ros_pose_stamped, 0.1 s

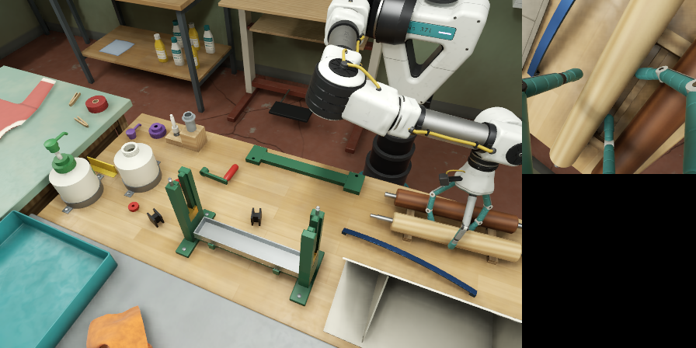R 373 208 34, 26 3 -97, -96 -11 -26, 83, tips 0 -47 199, 41 24 200, -41 24 199. Base. Camera 1010 39 830, -57 -34 -75, -46 89 -5
pose: {position: {x: 0.3725, y: 0.2075, z: 0.0342}, orientation: {x: -0.742, y: 0.658, z: -0.086, w: 0.098}}
gripper: {position: 0.0826}
thumb: {thumb_x: 0.0000, thumb_y: -0.0474, thumb_z: 0.1993}
index: {index_x: 0.0413, index_y: 0.0238, index_z: 0.1997}
middle: {middle_x: -0.0414, middle_y: 0.0241, middle_z: 0.1995}
base: {forward: 0.0000, left: 0.0000, turn_left: 0.000}

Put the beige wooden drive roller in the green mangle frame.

pose: {position: {x: 0.3723, y: 0.2078, z: 0.0305}, orientation: {x: -0.742, y: 0.658, z: -0.086, w: 0.099}}
gripper: {position: 0.0623}
thumb: {thumb_x: 0.0000, thumb_y: -0.0354, thumb_z: 0.1993}
index: {index_x: 0.0313, index_y: 0.0178, index_z: 0.1997}
middle: {middle_x: -0.0314, middle_y: 0.0181, middle_z: 0.1995}
base: {forward: 0.0000, left: 0.0001, turn_left: 0.000}
